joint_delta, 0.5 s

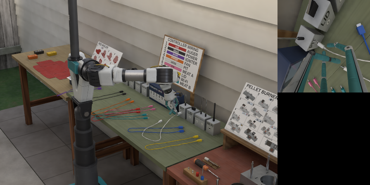R joints 99 45 -118 98 -111 52 59, 620 -181 47, 42 3 -91, -90 -6 -43, 49, tips 0 54 154, 17 10 200, -17 10 200. Torso joints 418. Base. Camera -908 -2318 1330, 46 80 -40, 87 -50 0

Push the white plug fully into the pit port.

R500500500499501500499470t500500500i485491498m514491498 B500500500
